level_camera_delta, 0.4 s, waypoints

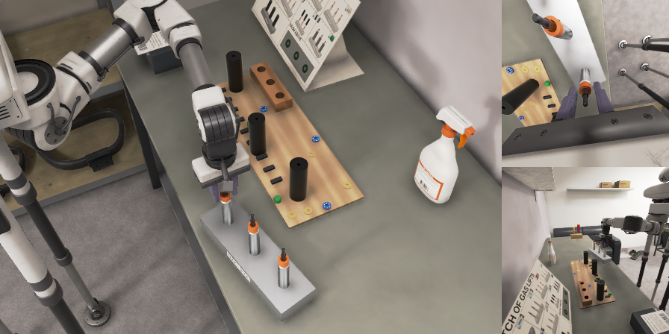R -103 1054 777, -1 100 1, -90 0 -43, 32. Base. Camera 1209, -3 78 63, 100 4 0

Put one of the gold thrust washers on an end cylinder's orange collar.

R522438508 B500500500
